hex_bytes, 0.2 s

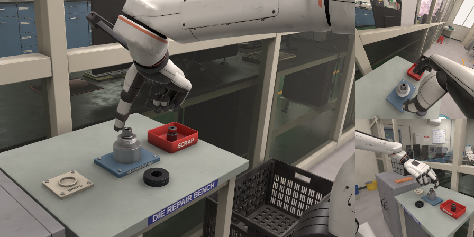R -76 309 801, -32 92 24, 53 -4 85, 107, tips 21 3 176, 33 130 178, 9 134 178, -14 57 94, -30 55 85. Camera 453, 2 37 93, 100 -4 0

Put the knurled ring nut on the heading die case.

7167BE79D84E6767246218018877FF7F67A37FE8007A27F7800800800800800800
